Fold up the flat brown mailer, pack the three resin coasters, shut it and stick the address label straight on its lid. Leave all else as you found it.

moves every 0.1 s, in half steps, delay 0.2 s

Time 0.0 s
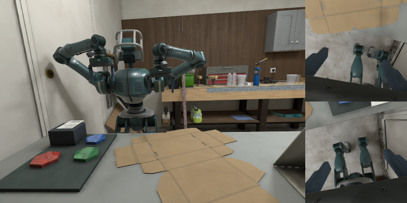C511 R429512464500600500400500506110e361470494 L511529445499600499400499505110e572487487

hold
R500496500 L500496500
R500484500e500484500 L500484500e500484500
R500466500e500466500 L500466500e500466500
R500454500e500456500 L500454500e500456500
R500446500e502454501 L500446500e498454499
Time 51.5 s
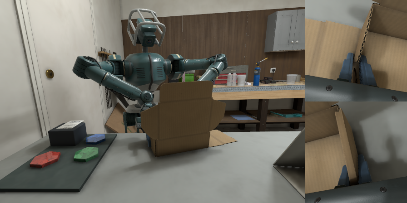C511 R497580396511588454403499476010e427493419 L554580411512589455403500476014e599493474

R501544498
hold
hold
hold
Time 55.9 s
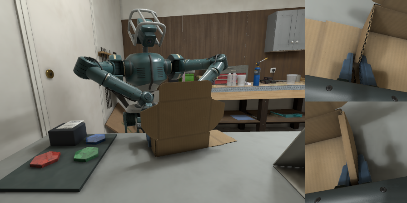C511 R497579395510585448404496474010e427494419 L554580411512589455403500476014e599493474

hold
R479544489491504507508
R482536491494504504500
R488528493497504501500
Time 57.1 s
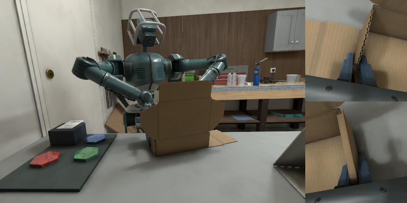C511 R497579395512587452403500476011e426494419 L554580410512589455403500476014e599493474

R497506497
hold
hold
R497506497500502500500
hold
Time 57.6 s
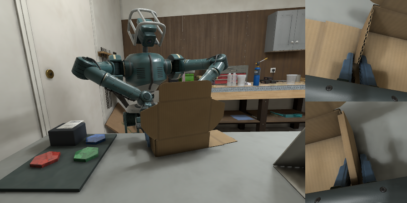C511 R497579395513587452403500476019e425494419 L554580410512589455403500476014e599493474

hold
R496470500504500502503
R497432503506500502500
R498414506504500502500e482442508
R495422507
R486452503
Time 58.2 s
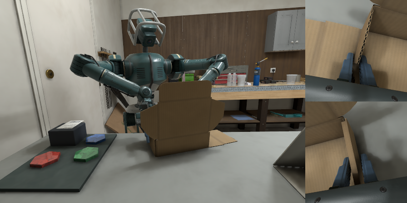C511 R497567396512588454403501476022e423486420 L554580410512589455403500476014e599493474

R482480501
R487504499
R494518498
R496522498
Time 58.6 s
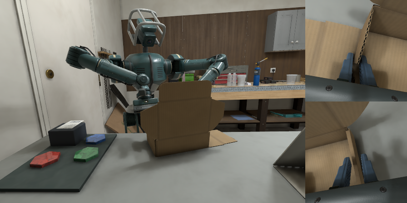C511 R494561397512588454403500476022e419482422 L554580410512589455403500476014e599493474

R496520498
R496526498
R494534498
R492542499
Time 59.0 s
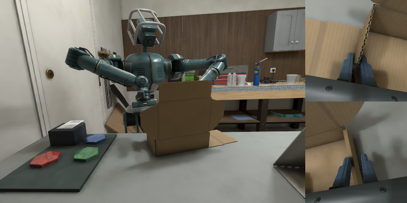C511 R494563397513588454403501476022e418483421 L554580411512589455403500476014e599493474

R490548498
R490550498
L500504496
hold
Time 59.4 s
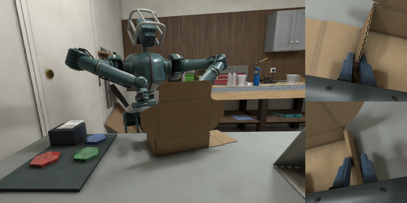C511 R494563397515587452403503475022e418484422 L554580411512589455403500476014e599493474

hold
hold
R494520500 L504510495492500499510
R498494499 L505512498486502498506
R512488498 L505494509496502500500
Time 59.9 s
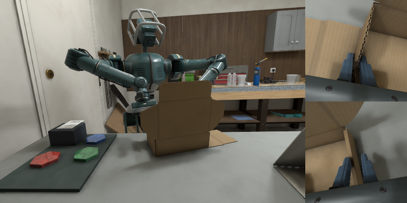C511 R494563397514587453403502476023e417484422 L554580410512587452403500476019e599493474

R521494496 L505468513504500500500
R517530496 L508440508508500501500
R505564498499500502494 L511426509513500505500
R500580500e521538491 L522426514515500511500
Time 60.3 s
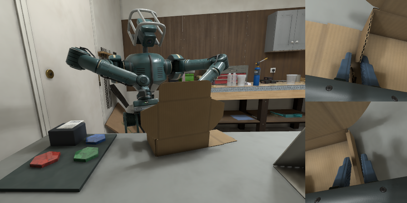C511 R497564396512588455403500476022e422484421 L555573412511588454403500476020e601488477

R500574500500500500481 L534430516517498518500
R500546500 L548442520516496528500
R497526501 L560454523516494535500
R498526504 L569470526516494535500
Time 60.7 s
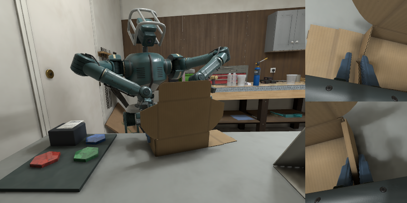C511 R497577396511588454403500475010e425491419 L562558416499594465404489474020e609480488

R498530504 L573480528516494535500
R497532503503502499500 L576492531516496528500
R497534503503502497500 L575502533514500523500
R497528501505502489500 L572512534515500521500
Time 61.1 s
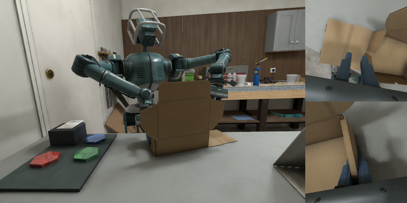C511 R497577396511588453403499475010e426492419 L576553422479594474410471468020e618484504

R497524501507504483500 L571522534515500521500
R499524502508502480500 L556540527511502522500
R499522502509502478500 L543556522507502520500
R500522500509502478500 L520566510504500517500e497526497
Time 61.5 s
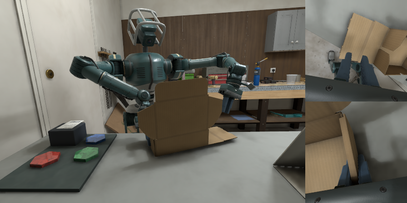C511 R497578396520587456404510475010e420494420 L592557430461591484416458465020e621490512

R502522501508502480500 L502566501501500513500
R502522501505502487500 L497542497
L502516496499500502500
hold
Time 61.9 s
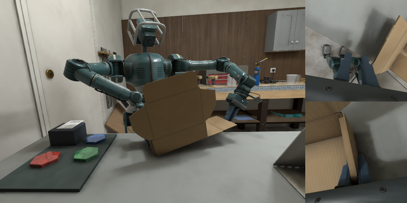C511 R496578396532585458406523476009e413496422 L594569432452586485421450465020e621496510

hold
R504522502503500499500 L470492488504498500504
R504522502502500501500 L445486477508498501518
R504522502499500513500 L442494472504504500500
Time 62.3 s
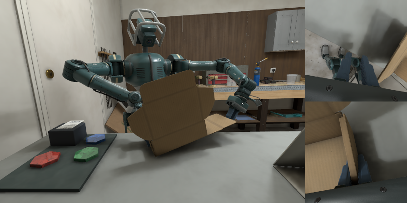C511 R496578396532585458406523476009e413496422 L594569432452586485421450464020e621496510

R503522503496500524500 L452506469498506499521
R508522506497500529500 L440512467495510502500
R506524507496498524500 L447508467493512501515e486500462
R504522506499496513500e533498494 L444496464490516504500
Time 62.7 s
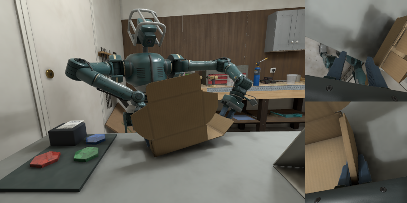C511 R496578395516588454403506477010e422494420 L582568426451586488420450467050e619496503

L444488462487516505500
R502522505 L437484463486506503500
L429486466487496501500
L428492470488492502500
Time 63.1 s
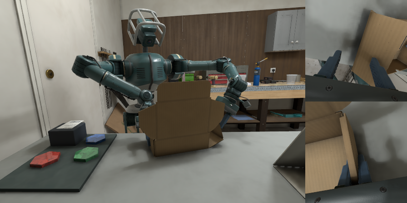C511 R496578395510588453403499477009e426492419 L569566419448584485419446480060e615496496

L431502474489492500495
L431508474488490493500
L437512474485488485494e475466461
L458518481485488468500
